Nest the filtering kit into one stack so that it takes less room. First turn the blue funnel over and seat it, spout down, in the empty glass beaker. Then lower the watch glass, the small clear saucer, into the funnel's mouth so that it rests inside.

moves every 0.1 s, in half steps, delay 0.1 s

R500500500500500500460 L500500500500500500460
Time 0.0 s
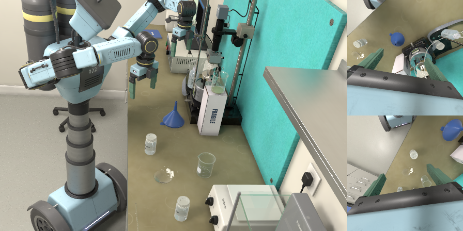C535 R493696567500600500564500577110e426656537 L532689657501600500563499578110e500650722

R506510515501496496460 L494510499494500501460
R517524537499488492460 L484524498483502504460
R526532550500478486460 L479528491473502505460
R528532552500472482472 L478524481467502506460
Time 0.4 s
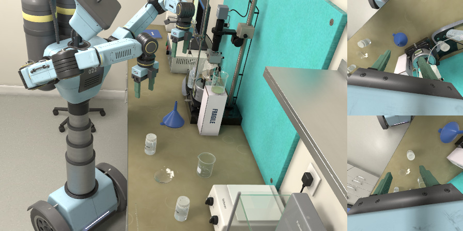C535 R495700572504600500558497581066e427657538 L530692656499600492563507577067e500654725

R524532549501470480500 L476518471465502506472
R524532547501470478500 L474512468465502508500
R526530548501470478500 L475506473465504508500
R526532550499470478500e510512501 L477502475465504506500
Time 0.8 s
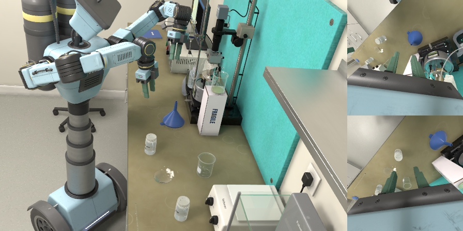C535 R501707583520598503538489592045e430660538 L524696650494594466564530571032e503668734

R526532548499472480500e512512504 L477500477467502506500
R524530547501470480500e514516502 L475496479465502508500
R524530547501470478500 L476490481465502508500
R524532547501470478500 L478488485465502508500
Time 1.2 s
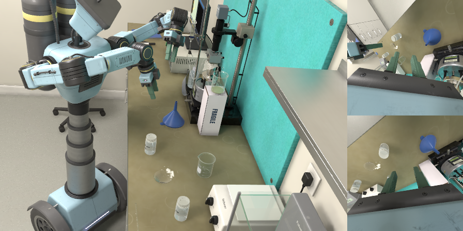C535 R506713593534594509514486598045e432663538 L519695645489581442564550559032e507687738

R524532549501470480500 L475484487465504506500
R524530547501470480500 L477482489465504506500
R524530549499470478500 L478480495465502508500
R524530547499470478500 L478476499467502508500
